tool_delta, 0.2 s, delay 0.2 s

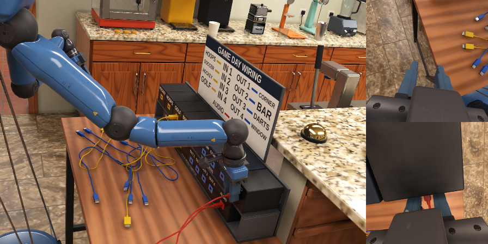R 248 717 993, 15 99 7, 36 1 -93, 25. L -344 706 1732, 58 81 -8, -10 -2 -99, 34. Base. Camera 1662, 6 44 89, 99 -14 0

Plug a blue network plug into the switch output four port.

R479486468500503508503 L499500499 B500500500
